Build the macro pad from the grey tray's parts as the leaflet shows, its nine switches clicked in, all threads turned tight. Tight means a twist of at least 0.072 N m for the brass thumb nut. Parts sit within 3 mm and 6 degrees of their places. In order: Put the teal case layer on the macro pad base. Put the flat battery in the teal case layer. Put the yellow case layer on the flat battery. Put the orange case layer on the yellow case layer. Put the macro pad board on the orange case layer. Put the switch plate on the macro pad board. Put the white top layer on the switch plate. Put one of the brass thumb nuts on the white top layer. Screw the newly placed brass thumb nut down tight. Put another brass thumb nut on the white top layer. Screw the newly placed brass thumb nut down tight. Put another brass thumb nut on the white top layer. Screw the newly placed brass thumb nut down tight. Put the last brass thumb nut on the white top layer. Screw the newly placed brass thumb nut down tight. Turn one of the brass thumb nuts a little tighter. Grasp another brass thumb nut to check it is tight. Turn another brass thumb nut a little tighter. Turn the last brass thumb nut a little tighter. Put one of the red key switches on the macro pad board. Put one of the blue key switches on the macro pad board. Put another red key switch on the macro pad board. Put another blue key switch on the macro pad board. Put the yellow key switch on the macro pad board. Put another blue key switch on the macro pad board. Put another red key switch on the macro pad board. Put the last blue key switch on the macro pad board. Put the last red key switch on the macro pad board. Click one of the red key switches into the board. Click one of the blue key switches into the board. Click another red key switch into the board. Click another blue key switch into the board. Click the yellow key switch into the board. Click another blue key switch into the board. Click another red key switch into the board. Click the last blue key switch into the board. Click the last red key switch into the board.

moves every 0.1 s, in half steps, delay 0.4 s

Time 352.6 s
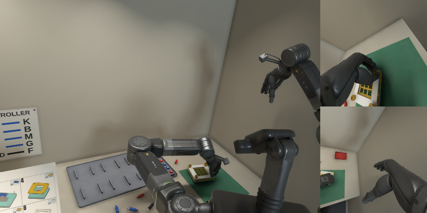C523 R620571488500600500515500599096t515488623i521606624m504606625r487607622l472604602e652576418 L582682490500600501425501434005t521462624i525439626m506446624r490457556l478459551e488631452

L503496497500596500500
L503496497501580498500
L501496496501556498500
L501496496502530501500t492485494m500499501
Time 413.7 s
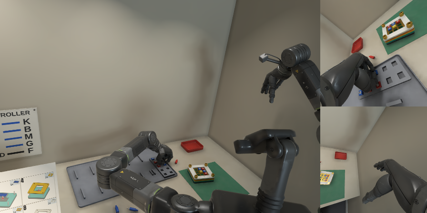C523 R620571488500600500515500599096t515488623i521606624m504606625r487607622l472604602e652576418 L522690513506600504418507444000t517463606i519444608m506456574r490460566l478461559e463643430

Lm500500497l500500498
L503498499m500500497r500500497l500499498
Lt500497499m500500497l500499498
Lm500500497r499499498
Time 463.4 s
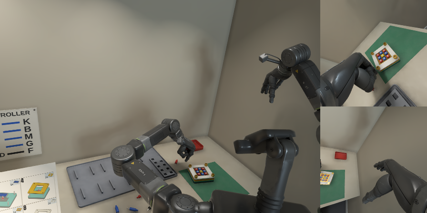C523 R620571488500600500515500599096t515488623i521606624m504606625r487607622l472604602e652576418 L548674504500600500403500477000t522456581i517452625m506456574r490459566l478462560e474638443

L578508497e546496529
L564512497500500500500
L549514496
L528518496
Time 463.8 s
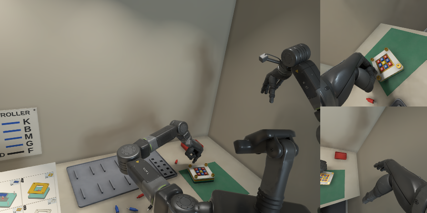C523 R620571488500600500515500599096t515488623i521606624m504606625r487607622l472604602e652577418 L560676504500600500403500477000t522456581i517452625m506456574r490459566l478462560e480639447

L511518497
L501522498
L499526497
L499530497
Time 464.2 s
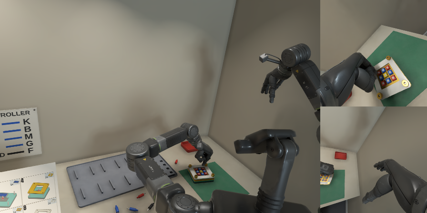C523 R620571488500600500515500599096t515488623i521606624m504606625r487607622l472604602e652576418 L572679503500600500403500477000t522456581i517452625m506456574r490459566l478462560e487639452

L497536497
L495536496
L493532496
L493510496i499493503
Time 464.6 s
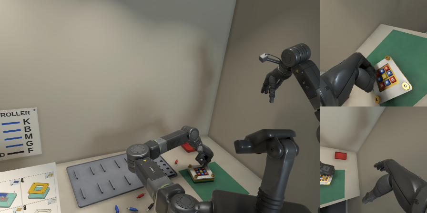C523 R620571488500600500515500599096t515488623i521606624m504606625r487607622l472604602e652576418 L573682504501600501403501477000t522456581i518454624m506456574r490459566l478462560e488641452

L494490494i499492503
L498482487i499492503
L502480480i499493502
L506486473i499498501e491488495
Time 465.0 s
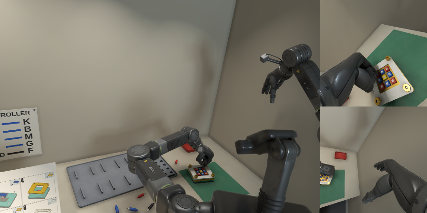C523 R621571488500600500515500599096t515488623i521606624m504606625r487607622l472604602e652577418 L573682504501600501403501477000t522456581i518457623m506456574r490459566l478462560e488642452

L506498475i500501500
L503516482i500502499
L500528492
L501532498
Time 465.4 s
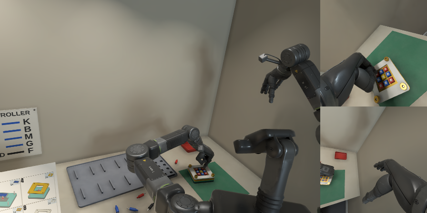C523 R620571488500600500515500599096t515488623i521606624m504606625r487607622l472604602e652577418 L573680501500600500403500477000t522456581i517450625m506456574r490459566l478462560e488641452

L499536497i500498501
L497536497i499494502
L495530496
L493508496
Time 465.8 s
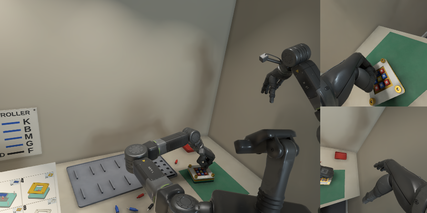C523 R620571488500600500515500599096t515488623i521606624m504606625r487607622l472604602e652576418 L574682499501600501403501477000t521456581i518455623m506456574r490459566l478462560e486640451

L495488494i499492503
L500480487i499492503
L504480480i499494502
L506488475i500499500
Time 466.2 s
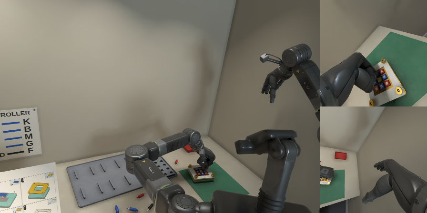C523 R621571488500600500515500599096t515488623i521606624m504606625r487607622l472604602e652577418 L574683499501600501403501477000t521457581i518457623m506456574r490459566l478462560e487641451

L506500473i500502499
L503516482e495500496
L500528494i500502499
L500530500i499497501
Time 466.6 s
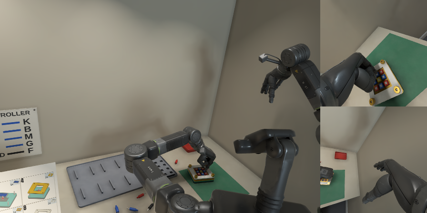C523 R620571488500600500515500599096t515488623i521606624m504606625r487607622l472604602e652576418 L574680497500600500403500477000t522456581i517449625m506456574r490459566l478462560e486640451

L497538497i499496502
L495538496i499495502
L493532496i499495502
L492510498i499495502
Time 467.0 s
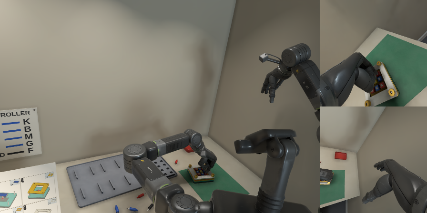C523 R620571488500600500515500599096t515488623i521606624m504606625r487607622l472604602e652576418 L575682494501600501403501477000t522456581i518454623m506456574r490459566l478462560e485640450

L495488496i499493502
L497480497i499495502
L501476498i499495502
L501482496i500498501
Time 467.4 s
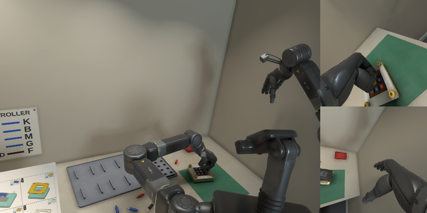C523 R621571488500600500515500599096t515488623i521606624m504606625r487607622l472604602e652576418 L575682494501600501403501477000t521457581i518457623m506456574r490459566l478462560e485641450

L501490496
Li500501500
hold
hold
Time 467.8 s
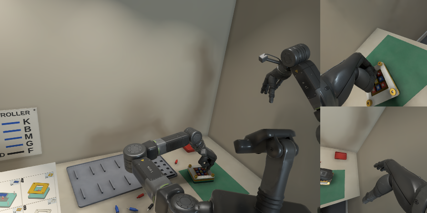C523 R620571488500600500515500599096t515488623i521606624m504606625r487607622l472604602e652576418 L574679494500600500403500477000t522456581i517451625m506456574r490459566l478462560e485639451

hold
hold
hold
hold
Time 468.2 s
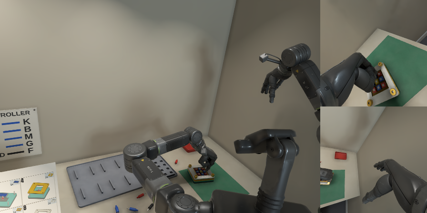C523 R620571488500600500515500599096t515488623i521606624m504606625r487607622l472604602e652576418 L574679494500600500403500477000t522456581i517453624m506456574r490459566l478462560e485639451

hold
hold
L501500498
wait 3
L485498493
L472498489
L471504491
L485512493
L495522496
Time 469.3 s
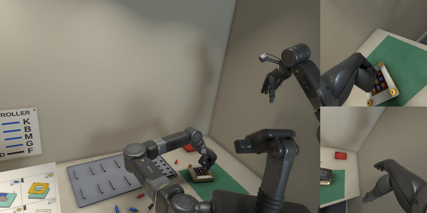C523 R620571488500600500515500599096t515488623i521606624m504606625r487607622l472604602e652576418 L574679494500600500403500477000t522456581i517453624m506456574r490459566l478462560e485639451

L501528498
L501530498
L497538497e500510500
L495538496i499497501
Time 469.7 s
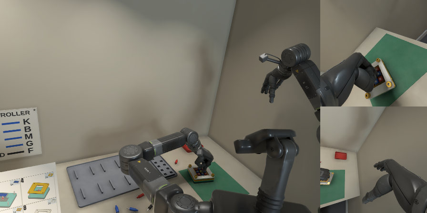C523 R620571488500600500515500599096t515488623i521606624m504606625r487607622l472604602e652576418 L570680493500600500403500477000t522456581i517453624m506456574r490459566l478462560e481640448

L493532496
L493512496
L494490498i499495502
L494484506i499494502
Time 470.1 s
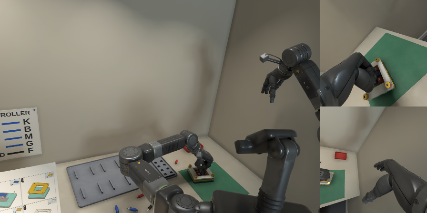C523 R621571487500600500515500599096t515488623i521606624m504606625r487607622l472604602e652576418 L570682493501600501403502477000t521456581i518457623m506456574r490459566l478462560e481641448

L493482515i499494502
L497488518i499497501
L497500518i500499500
L498516512i500501500
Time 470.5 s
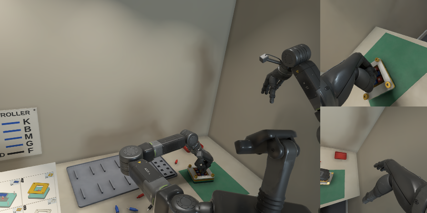C523 R621571488500600500515500599096t515488623i521606624m504606625r487607622l472604602e652577419 L570682493500600500403500477000t521456581i518455624m506456574r490459566l478462560e481641448

L499526504i500501500
L501532498i500499500
L497540497i500498501
L494540498i500497501
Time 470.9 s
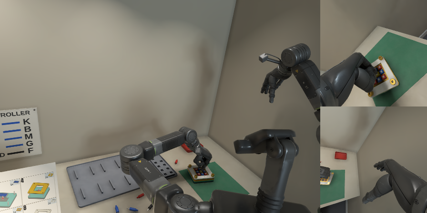C523 R620571488500600500515500599096t515488623i521606624m504606625r487607622l472604602e652576418 L569681497500600500403500477000t522456581i517451625m506456574r490459566l478462560e482640449

L494534498i499497501
L493512496i499496502e498496499
L492490498i499494502
L492482506i499493502
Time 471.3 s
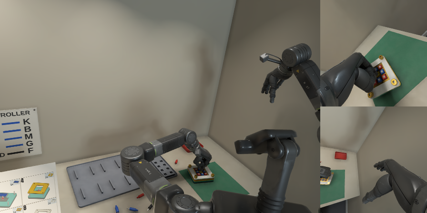C523 R620571487500600501515499599096t515488623i521606624m504606625r487607622l472604602e652576418 L569682498501600501403502477000t521457580i518457623m506456574r490459566l478462560e482642449

L493482515i499494502
L495488517i499497501
L497500518i500501500
L498516512
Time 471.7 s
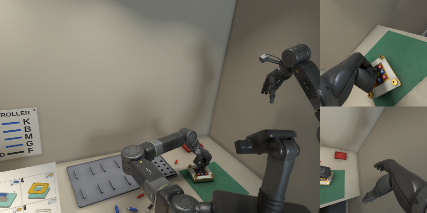C523 R621571488500600500515500599096t515488623i521606624m504606625r487607622l472604602e652577419 L569682498500600500403500477000t521456581i518455623m506456574r490459566l478462560e483641449

L501526504
L500532500
L497538497
L495538496i499496501
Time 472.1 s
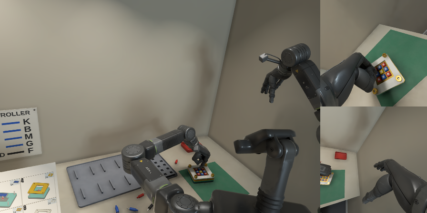C523 R620571488500600500515500599096t515488623i521606624m504606625r487607622l472604602e652576418 L567680501500600500403500477000t522456581i517450625m506456574r490459566l478462560e484640450

L493532496
L493512496i499492503
L493490496i498490504
L495480496e499484502
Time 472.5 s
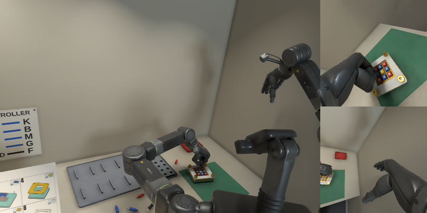C523 R621571487500600501515499599096t515488623i521606624m504606625r487607622l472604602e652576418 L568682502501600501403502477000t522456581i518457623m506456574r490459566l478462560e484642450

L499478497i499493502
L501482496i500499500
L502490494i500502499
Li500501500
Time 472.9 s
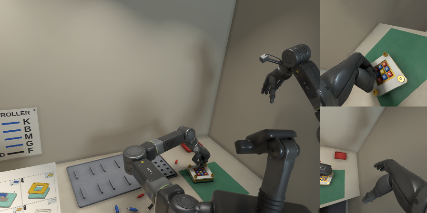C523 R621571488500600500515500599096t515488623i521606624m504606625r487607622l472604602e652577419 L568682502500600500403500477000t522456581i518455624m506456574r490459566l478462560e485642450

Li500498501
Li500498501
hold
Li500501500
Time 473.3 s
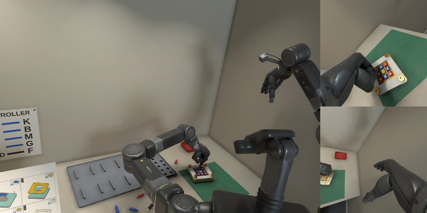C523 R620571488500600500515500599096t515488623i521606624m504606625r487607622l472604602e652576418 L567679502500600500403500477000t522456581i517453624m506456574r490459566l478462560e484639450

hold
hold
L487498494
L473498492500502500500
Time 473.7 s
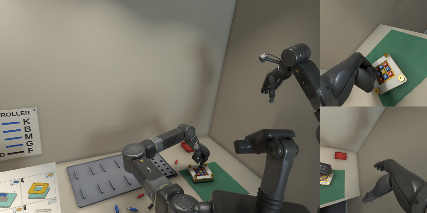C523 R620571488500600500515500599096t515488623i521606624m504606625r487607622l472604602e652576418 L567679502500600500403500477000t522456581i517452625m506456574r490459566l478462560e484639450

L471504491
L483512495
L495522496
L499528497
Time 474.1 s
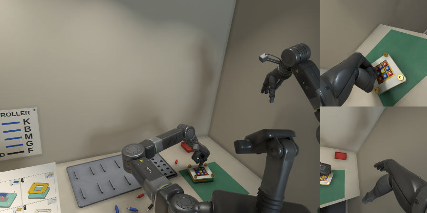C523 R620571488500600500515500599096t515488623i521606624m504606625r487607622l472604602e652576418 L566679502500600500403500477000t522456581i518453624m506456574r490459566l478462560e484639450

L501530498
L497538497
L497538497i499497501
L495532496i499493502
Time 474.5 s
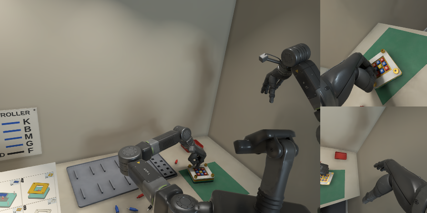C523 R620571488500600500515500599096t515488623i521606624m504606625r487607622l472604602e652576418 L563682501500600500403500478000t522456581i518454624m506456574r490459566l478462560e481641448

L495512496
L494490494i498491503
L497482489i498491503
L504482480i499494502e493484496
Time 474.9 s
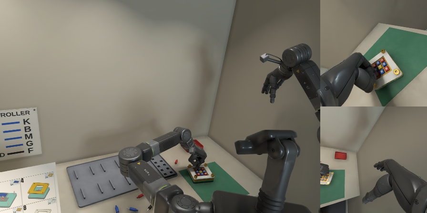C523 R621571487500600500515500599096t515488623i521606624m504606625r487607622l472604602e652577418 L564683501502600502403502478000t521457581i518458622m506456574r490459566l478462560e481642448

L506488473
L506500473i500501500
L505516483i500502499
L502528492
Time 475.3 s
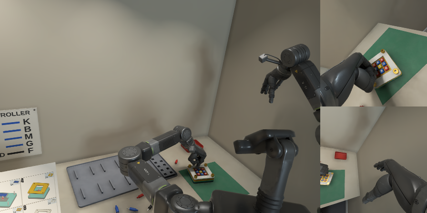C523 R620571489500600500515500599096t515488623i521606624m504606625r487607622l472604602e651577419 L563681500500600500403500478000t522456581i517451625m506456574r490459566l478462560e480641448

L501532498i500502500
L497540497i499497501
L495540496i499496501
L493534496i499496501
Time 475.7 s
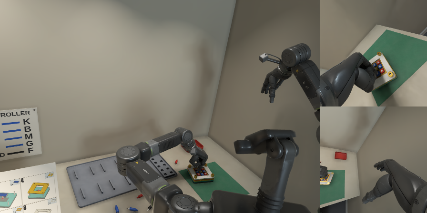C523 R620571488500600500515500599096t515488623i521606624m504606625r487607622l472604602e652576418 L564682496500600500403501478000t522456581i517453624m506456574r490459566l478462560e479640446

L493512496i499493503
L494490494i499491503
L497482489i499492503
L502482480i499495502
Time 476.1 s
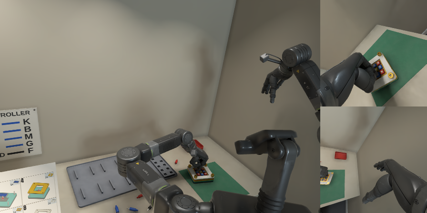C523 R621571487500600500515500599096t515488623i521606624m504606625r487607622l472604602e652577418 L565683497502600502403502478000t521457581i518458622m506456574r490459566l478462560e479641446

L506488473502500501500
L508500475i500501500
L507516483i500501500
L502528492i500501500
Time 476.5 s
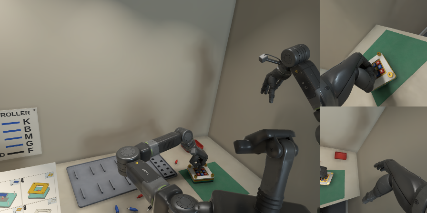C523 R620571489500600500515500599096t515488623i521606624m504606625r487607622l472604602e651577419 L564681496500600500403500478000t522456581i517451625m506456574r490459566l478462560e479641446

L501532498
L497538497
L495538496i499497501e502508501
L493532496i499494502
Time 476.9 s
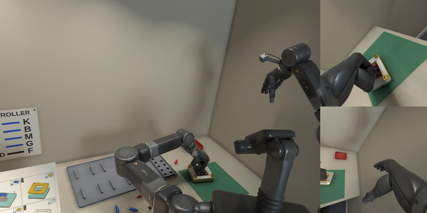C523 R620571488500600500515500599096t515488623i521606624m504606625r487607622l472604602e652576418 L565682492500600501403500478000t522456581i517452624m506456574r490459566l478462560e477641445

L493512496i499493503
L493490496i498491503
L495480496
L499478497i499494502
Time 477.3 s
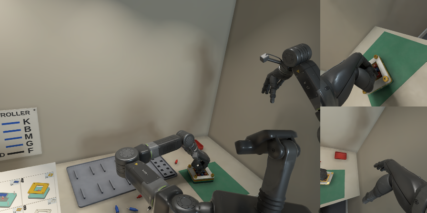C523 R621571487500600500515500599096t515488623i521606624m504606625r487607622l472604602e652577418 L566683492501600502403502478000t522456581i518458622m506456574r490459566l478462560e477641445

L501482496i499497501
Li500501500
hold
hold
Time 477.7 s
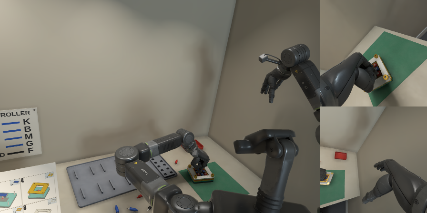C523 R620571489500600500515500599096t515488623i521606624m504606625r487607622l472604602e652577419 L565681492500600500403500477000t522456581i517452625m506456574r490459566l478462560e477640446

hold
L501494498
L497488501
L487482509
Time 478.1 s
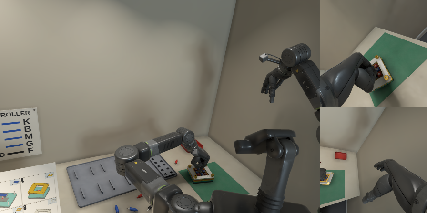C523 R620571488500600500515500599096t515488623i521606624m504606625r487607622l472604602e652576418 L565679492500600500403500478000t522456581i517452625m506456574r490459566l478462560e477639445

L474480517
L458482529
L445486535
L441490541e492496493
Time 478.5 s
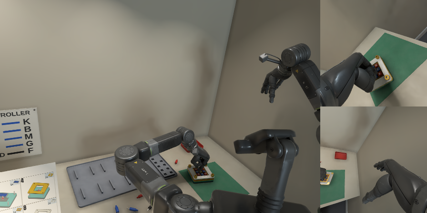C523 R620571488500600500515500599096t515488623i521606624m504606625r487607622l472604602e652576418 L564678492500600500403500478000t522456581i517452625m506456574r490459566l478462560e477639445

L447492536e495494496
L461492526500498500500
L474494515
L489496507
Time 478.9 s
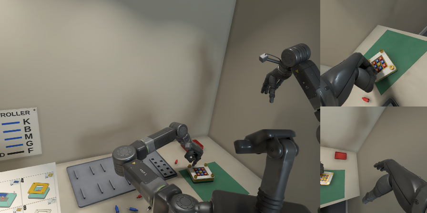C523 R620571488500600500515500599096t515488623i521606624m504606625r487607622l472604602e652576418 L555675498500600500403500478000t522456581i517452625m506456574r490459566l478462560e475639444

L497498501
hold
hold
hold
